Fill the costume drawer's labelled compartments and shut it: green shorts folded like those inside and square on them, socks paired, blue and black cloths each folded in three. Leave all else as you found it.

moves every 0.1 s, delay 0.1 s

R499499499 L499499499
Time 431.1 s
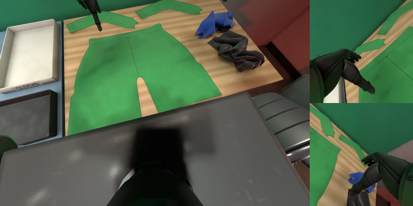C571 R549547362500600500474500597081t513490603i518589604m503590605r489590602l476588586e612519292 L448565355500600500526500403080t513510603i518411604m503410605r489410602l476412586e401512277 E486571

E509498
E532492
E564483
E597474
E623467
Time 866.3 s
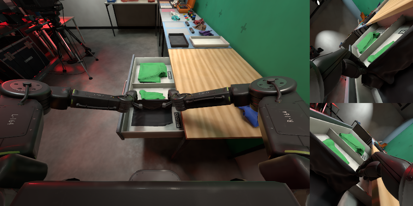C552 R525634364497596529490471595000t512538605i519542605m503539606r489538603l476540592e589559304 L468634361502596529494529405000t513464604i519457606m503461606r490461602l477460592e406559299 E500552

R500506485495500499500 L501506485495500500500
R501507485495500499500e498499501 L500507485494500501500
R501507485495500499500e499496501 L500507485494500501500
R500506485494500500500e498499501 L501507485495501501500
R500507485494500500500 L501507485495501500500
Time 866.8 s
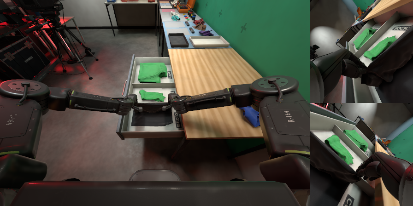C552 R525637357498598522489478597000t512538605i519542606m503539606r489538603l476540592e589559304 L468637354501598521494521402000t513464604i519457606m503461606r490461602l477460592e405559299 E500552

R500508485494500499500 L500508486494500500500
R501509486494500499500 L500509486494500500500
R501509486494500499500 L500509486494500501500
R501510487494500500500 L501510486494500501500
R500510486494500500500 L501510486493500501500
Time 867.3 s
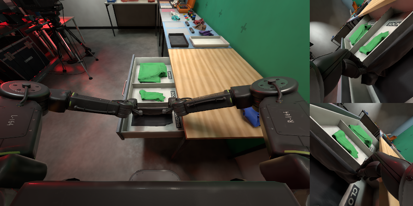C552 R525641350499599512489488599000t512538605i519542606m503539606r489538603l476540592e590559304 L468641348501599512493512401000t513464604i519457606m503461606r490461602l477460592e405560298 E500552

R500510486494500499500 L501510487493500500500e503500502
R500509487494500499500 L500510487494500500500e503500502
R500509487494500499500e497498502 L500509487494500500500
R500510488494500499500 L500510487494500501500
R500510488494500499500 L501510488495500501500
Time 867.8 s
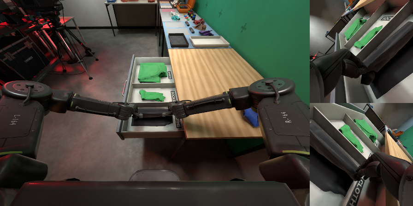C552 R525646344500600503489497599000t512538605i519542606m503539606r489538603l476540592e589560304 L469646341501600502493502400000t513464604i519457606m503461606r490461602l477460592e406561299 E500552

R500511489495500500500 L501511489495500501500
R501511489495500500500 L501511489495500500500
R501511489495500500500 L500510489495500500500
R501510489495500499500 L500510490495500500500
R500510489495500499500 L500510490495500501500
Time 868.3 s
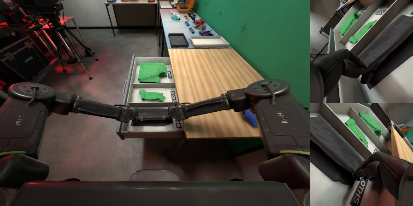C552 R525651339500600494489506599000t512539605i519543606m503539606r489538603l476540592e589562304 L469651336500600494493494400000t513464604i519457606m503461606r490461602l477460592e407563299 E500552

R500510490496500499500 L500511489495500501500
R500512490496501500500 L501511490496500500500
R501512491496501500500 L501512490496500500500
R500512491496500500500e500512498 L501512491496500500500e500512497
R500511491496500499500e501513497 L500512491496500500500e499513496
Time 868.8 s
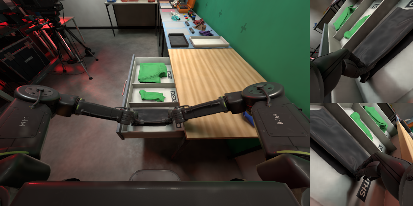C552 R526656335501599488490512599000t512539605i519543606m503539606r489538603l476540592e588565304 L469656332499599488494488401000t513464604i519457606m503461606r490461602l477460592e408565299 E500552

R500508493 L500508494
hold
hold
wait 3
R500500498 L500500498
R500501496 L500501497
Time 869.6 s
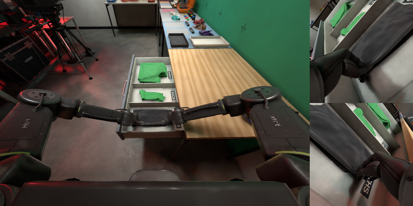C552 R526659333502599485490515598000t512539605i519543606m503539606r489538603l476540592e588568303 L469659330499599484494484401000t513464604i519457606m503461606r490461602l477460592e407569298 E500552

hold
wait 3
Rt507538475i496476487m501489492r500501500 Lt506466478i496523488m502511493
Rt504523487i498490495m500499496r499507501l498506501 Lt503479489i498511495m501501497r499493501l499495501
Rt501498498i499505499m500512500r498519502l499516501 Lt501503499i499494499m500489500r499484501l498485501
Rt501482500i500513499m500519499r499518501l500521500 Lt500518501i500484500m500478502r499479500l500480500
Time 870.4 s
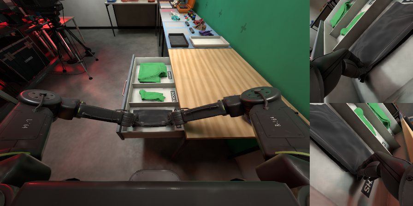C552 R526660332502599485490515598000t512539605i519543606m503540606r489540603l476541592e588569303 L469660330499599484494484401000t513464604i519456606m503460606r489460603l476459592e407569298 E500552

Rt501477500i499518499m500517499r501511499 Lt500521501i499483499m501481500r500486499l501485499
Rt501478500i499515499r502507498 Li499487500m501488499r501492499
Rt500491500i499507500m500504500l501503500 Lt500506500i499496499m500497498l501496499
Ri500500501l501501500 Li499500500
Rt500501501 Lt500499500
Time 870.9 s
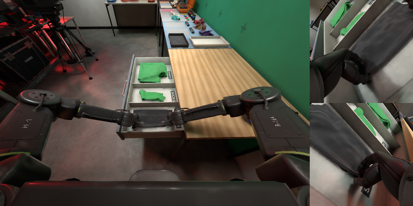C552 R526660332502599485490515598032t513517604i517562605m503560605r490559602l476562592e588569303 L469660330499599484494484401032t513483604i518438605m504439605r489440602l476439592e407569298 E500552

R501500499r500501500
Rt500501500
hold
hold
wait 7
R500493499 L500493499
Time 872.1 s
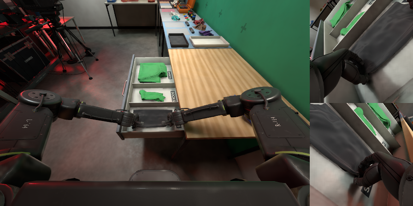C552 R526660332502599485490515598030t513518604i518560606m503560605r490561602l477562592e588569303 L469660330499599484494484401030t513482604i517439605m503439605r490439602l477437591e407569298 E500552

R500486499 L500486499
R500481499 L500481500
R499480499 L500480500
R500480499 L500480499
R500479499e504484501 L500479499
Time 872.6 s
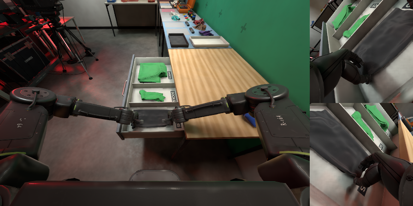C552 R526653332502599485490515598030t513518604i518560606m503560605r490561602l477562592e590566303 L469653330499599485494485401030t513482604i517439605m503439605r490439602l477437591e406566298 E500552

R500470500501500500500e506480500 L498471500501499500500
R501461501503501500500e508476499 L496461501503497500500e491475497
R501454502504502501500e510474497 L495454502504496500500e490474495
R501452502504503501500e509473496 L495451502504496501500e491474495
R501452502504503500500 L496451502504496500500e489476494
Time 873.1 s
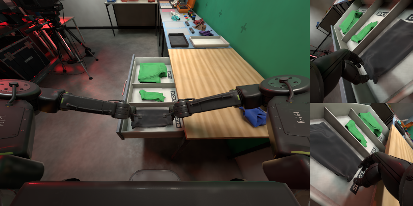C552 R526637333501599488491512599030t513518604i518560606m503560605r490561602l477562592e593556302 L468637330500599488497488401030t513482604i517439605m503439605r490439602l477437591e402557296 E500552

R501452502504503500500 L495452502504496500500
R501452502504503500500 L495452502504496500500
R501455502503503500500 L495455502503496500500
R501469501502502500500 L497469501502498500500e497484495
R500485500 L499485500
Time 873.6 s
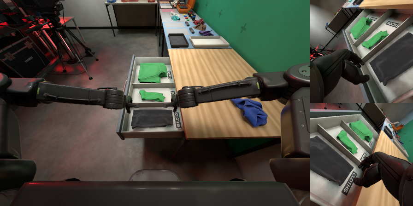C552 R526616334500600494496506600030t513518604i518560606m503560605r490561602l477562592e597545300 L465616332501600494503494400030t513482604i517439605m503439605r490439602l477437591e397547292 E500552

hold
hold
hold
E497500
E481499
E452496
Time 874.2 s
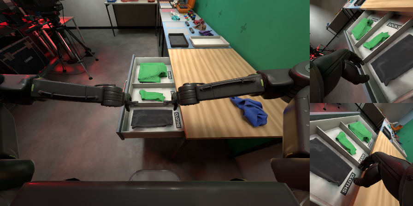C552 R526614335500600495496505600030t513518604i518560606m503560605r490561602l477562592e598543299 L465614332500600494504494400030t513482604i517439605m503439605r490439602l477437591e396544291 E500552

E418493
E391490
E377489
E381489
R501499499 E401491
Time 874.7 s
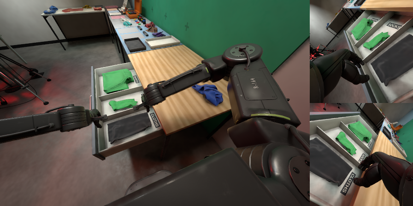C550 R481615335502600495455505589030t513518604i518560606m503560605r490561602l477562592e561544333 L427615308503600495545494411030t513482604i517439605m503439605r490439602l477437591e381545242 E476550

E436494
hold
hold
hold
hold
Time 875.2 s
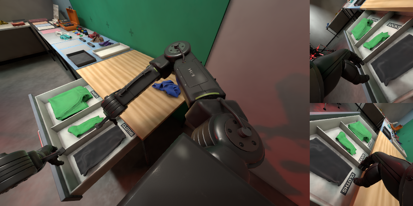C548 R447615322504600496427505568030t513518604i518560606m503560605r490561602l477562592e522545347 L405615277504600496573494432030t513482604i517439605m503439605r490439602l477437591e385546200 E455548

hold
hold
R511491510501500501500 L509492509501500501500
R522482520e534489502 L518484518e504485527
R531476527501501501500e547487501 L525478525501501502500e508472538
R533475529501501501500e550490499 L526477526e513465540
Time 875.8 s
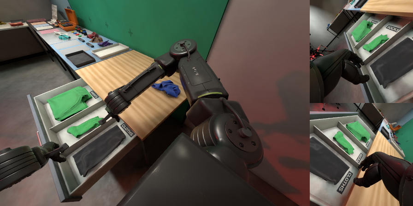C548 R450613325503600497427504568030t513518604i518560606m503560605r490561602l477562592e528543348 L408613280504600497573495432030t513482604i517439605m503439605r490439602l477437591e386544203 E455548

R533475528501501501500e551494496 L525477525501501501500e516465538
R532475528501501501500e550497494 L524478524501501501500e518466534
R531475527501501501500e549499491 L524478524502501501500e518473532
R531475528502501501500 L525478525e521474531
R531475528502501501500 L524477525501501501500e523474529
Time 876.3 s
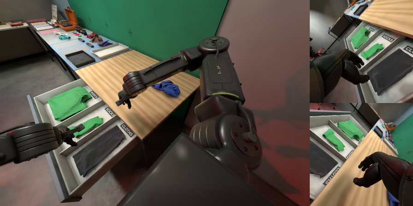C548 R465601339501600498428502569030t513518604i518560606m503560605r490561602l477562592e551540345 L419602293501600499572498431030t513482604i517439605m503439605r490439602l477437591e392529220 E455548

R529476526 L523479523501501501500e522479526
R520483517 L516485515501501501500
hold
L501498501
R499499499
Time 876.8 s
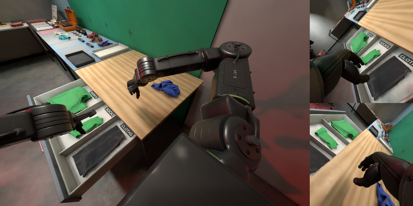C548 R474593348500600500429500570030t513518604i518560606m503560605r490561602l477562592e566542340 L426595300500600500571500430030t513482604i517439605m503439605r490439602l477437591e399521229 E455548

hold
E502500
E518500
E548500
E581500
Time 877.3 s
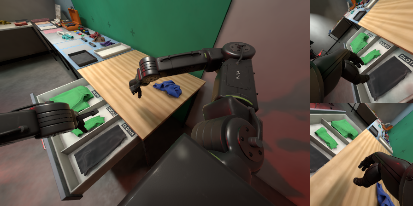C548 R479593349500600500431500573030t513518604i518560606m503560605r490561602l477562592e571542338 L429595304500600500568500427030t513482604i517439605m503439605r490439602l477437591e399521233 E457548

E605500
E611500
E598500
E567500
hold
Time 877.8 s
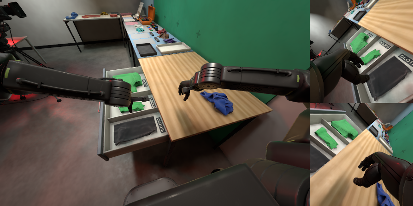C548 R541593345500600500477500597030t513518604i518560606m503560605r490561602l477562592e615542289 L475595330500600500523500403030t513482604i517439605m503439605r490439602l477437591e414521284 E487548

hold
hold
hold
hold
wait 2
B500497500
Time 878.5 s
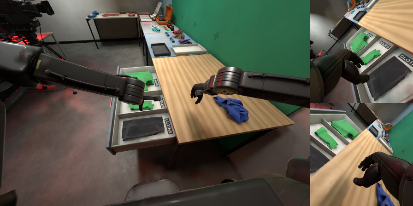C548 R550593341500600500485500599030t513518604i518560606m503560605r490561602l477562592e619542279 L483595332500600500515500401030t513482604i517439605m503439605r490439602l477437591e419521291 E492548

B501489500
B501479501
B501470502
B502461502
L502499499 B503454502
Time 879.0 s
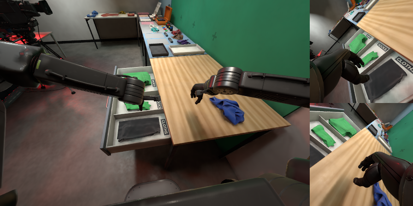C548 R550593341500600500485500599030t513518604i518560606m503560605r490561602l477562592e618542279 L483595332500600500515500401030t513482604i517439605m503439605r490439602l477437591e418521291 E492548

B503448502
B503443503
B503439503
B503438503
B503438503
